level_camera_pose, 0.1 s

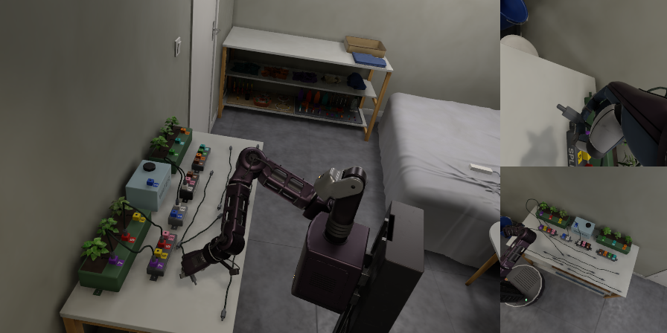R -80 965 776, -25 88 39, -85 0 -53, 0, tips 15 27 90, 16 42 92, 6 38 53, -8 35 47, -18 35 43. Base. Camera 1075, 7 57 82, 99 -12 0
R480741444475588539415500447000t500500500i500500500m500500500r500500500l500500500 B500500500

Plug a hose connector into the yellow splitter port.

R477741448464582545423500437000t501509496i501491494r500499501
